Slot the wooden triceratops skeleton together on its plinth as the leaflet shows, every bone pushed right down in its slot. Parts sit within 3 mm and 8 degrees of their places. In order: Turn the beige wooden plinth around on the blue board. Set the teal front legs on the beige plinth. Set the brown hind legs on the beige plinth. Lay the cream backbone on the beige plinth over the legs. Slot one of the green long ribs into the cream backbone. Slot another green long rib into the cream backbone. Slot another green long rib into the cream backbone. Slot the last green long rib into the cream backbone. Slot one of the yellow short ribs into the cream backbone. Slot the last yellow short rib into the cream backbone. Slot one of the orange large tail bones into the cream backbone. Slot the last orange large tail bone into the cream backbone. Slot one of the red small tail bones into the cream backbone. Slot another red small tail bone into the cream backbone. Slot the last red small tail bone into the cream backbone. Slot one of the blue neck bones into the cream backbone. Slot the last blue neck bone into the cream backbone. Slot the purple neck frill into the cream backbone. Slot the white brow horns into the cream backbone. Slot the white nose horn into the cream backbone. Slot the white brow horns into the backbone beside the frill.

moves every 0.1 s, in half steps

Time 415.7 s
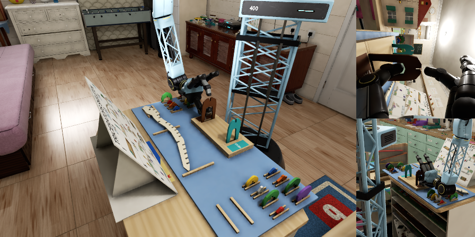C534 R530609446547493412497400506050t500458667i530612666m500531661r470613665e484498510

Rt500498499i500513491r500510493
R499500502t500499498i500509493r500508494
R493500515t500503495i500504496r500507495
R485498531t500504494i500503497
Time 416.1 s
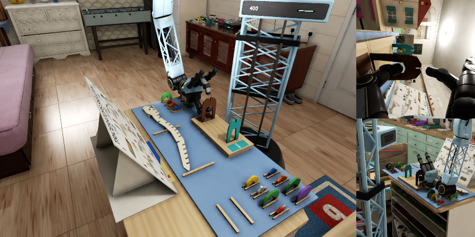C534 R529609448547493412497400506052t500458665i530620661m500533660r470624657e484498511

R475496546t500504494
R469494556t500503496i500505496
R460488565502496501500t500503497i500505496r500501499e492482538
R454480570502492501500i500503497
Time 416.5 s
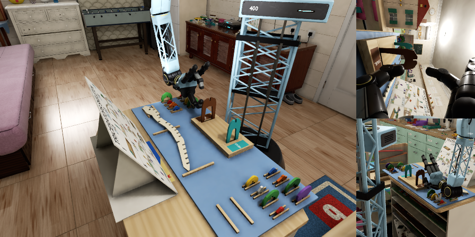C534 R522607460548494413497400505047t500463659i530624657m500533660r470623658e483496517

R450470566502486504500t500502499r500502498
R455464554504482505500t500502499
R463466535504480505500i500503497
R476474522504484505500
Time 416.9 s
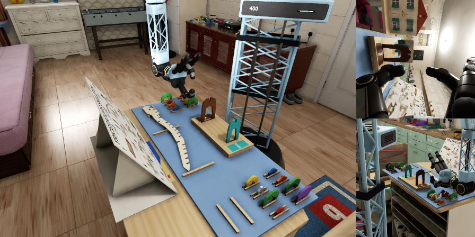C534 R514600470558498418500400502046t500464658i530622659m500533660r470623659e483487519

R488486511502490504500
hold
hold
R501500498498500499500
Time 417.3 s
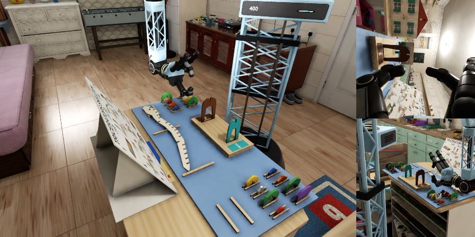C534 R513599471560500420501400501045t500465658i530622659m500533660r470623659e484485517

hold
Rt500498503i500502498m500502503r500501499
Rt500486513i500495504m500514512r500494505
Rt500468520i500486510m500535519r500481513
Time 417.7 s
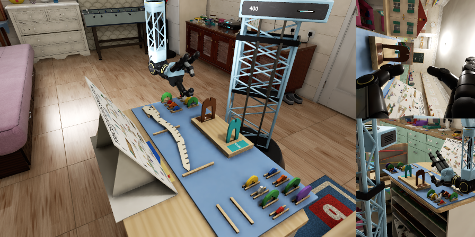C534 R513599471560499420501400502062t500457666i530617663m500542668r470618663e484485517

Rt500451515i500478514m500543515r500479514
Rt500459507i500482510m500536507r500477512
Rt500473499i500491504
Rt500487497m500510499
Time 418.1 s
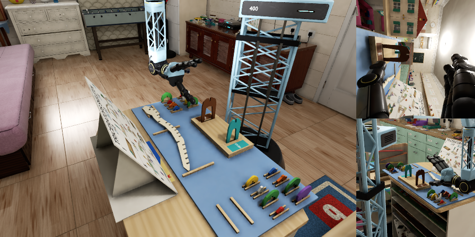C534 R513599471560499420501400502151t500411677i530595677m500585679r470591679e484485517

Ri500495501m500506499
hold
R498498499504500505500t500502500i500493501m500497499r500496500
R498496499510500511500t500507500i500492500m500492499r500493500
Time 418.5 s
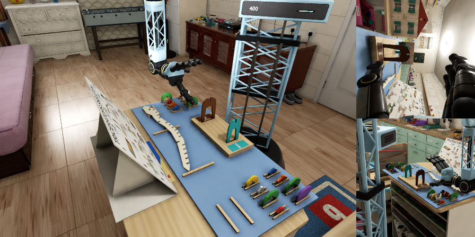C534 R513599471560501420503400500152t500409676i530588678m500586679r470588678e484484517

R498494496514500519500t500510500i500490500m500490499r500490500
R499494494516500527500t500511500i500490500m500490500r500490500
R497494491513502535500t500509500i500490500m500490500r500490500
R496494488508504539500t500508500i500490500m500490500r500490500
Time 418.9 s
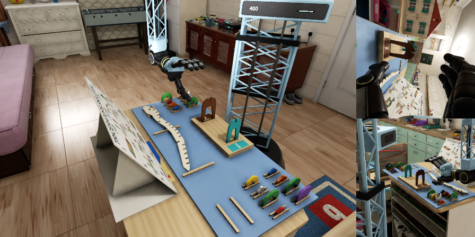C534 R512598469557520420522403491129t500422676i530575678m500573678r470575678e486472513

R496494488505506539500t500507500i500489500m500489500r500489500
R495492485503506540500t500506500i500489500m500489500r500489500
R496492483500508540500t500507499i500489500m500489500r500489500
R495494482500510540500t500507499i500489500m500489500r500489500
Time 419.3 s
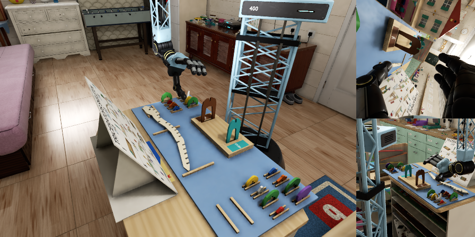C534 R511598466545535418548413488108t500429676i530562678m500560678r470562678e489460512

R495496482501514539500t500508499i500489500m500489500r500489500
R494494480502514537500t500509500i500488500m500488500r500489500e512454518
R495494475503516535500t500510500i500488500m500488500r500489500e512458518
R493494474505520537500t500511500i500488500m500488500r500488500e513462509
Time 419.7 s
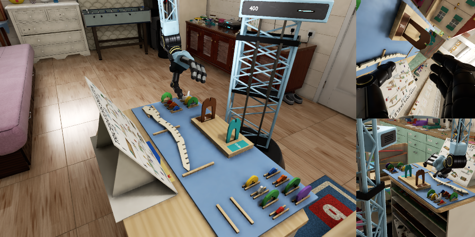C534 R509597462526546415567428481084t500439676i530548678m500546678r470549678e491451515

R492494471506520535500t500511500i500489500m500488500r500488500e516464498
R492496471509520534500t500510500i500489500m500488500r500488500
R492496468513518535500t500510500i500495500m500495500r500489500
R492496468516514534500t500511500i500495500m500495500r500495500
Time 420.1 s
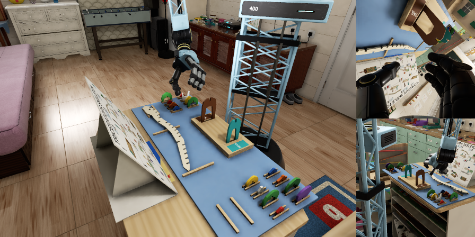C534 R507597456503555417579448468061t500450676i530537678m500535678r470535678e495444513

R492496468519510534500t500512500i500495500r500496500
R494498470521508533500t500512500
R492498471524506532500t500502500i500498500m500498500r500497500
R494498470526506534500t500509498i500494499m500494499r500494499
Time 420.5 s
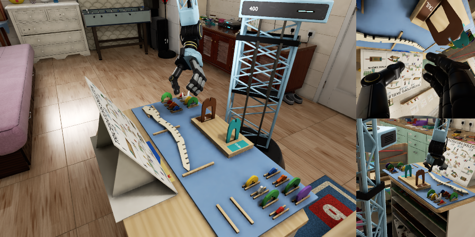C534 R505596450486566426586472458049t500460676i530533678m500532678r470532678e501437500

R492500468526504534500t500502500i500499500m500499500r500500499
R492502468527504532500r500501500
R490502467528502530500t500502500i500502500m500503500r500503500
R491502466529498528500t500502500m500502500
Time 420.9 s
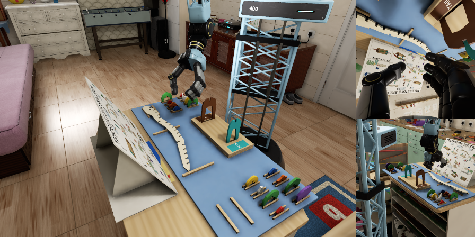C534 R503597444470574439589498455045t500464676i530532678m500532678r470532678e513431479

R490506465530492527500r500501500
R487508465531486522500
R485508464531482515500
R485508464532478509500
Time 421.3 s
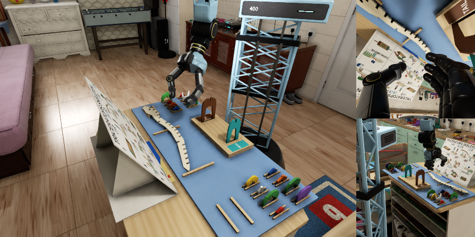C534 R500599438466581451593519467044t500465676i530532678m500532678r470532678e528428463

R486510467532476502500
R486514470532476499500
R487514472531476496500
R490516475532476495500
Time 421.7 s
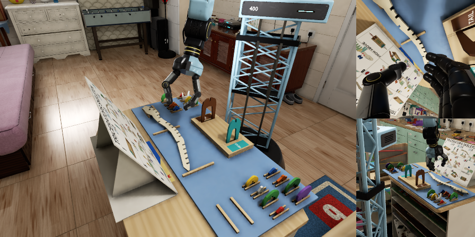C534 R498602433475590465597522488044t500465676i530532678m500532678r470532678e535426457

R491518477532476492500
R491520480531476489500
R490522482531476489500
R490522482529474488500
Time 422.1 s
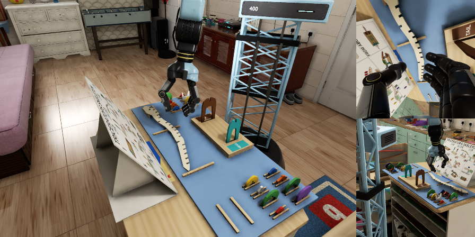C534 R496606429486597482598516509044t500465676i530532678m500532678r470532678e531427461

R493526481528472487500
R489530483526472486500e417550554
R492538487520470487500
R496548488518468488500
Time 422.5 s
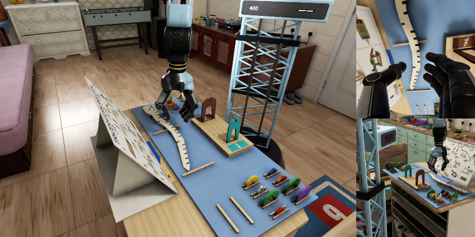C534 R495613426497600497595504531044t500465676i530532678m500532678r470532678e516436470

R498556492513472492500
R498558496505480496500
R500546500501490498500
R502522501500496500500
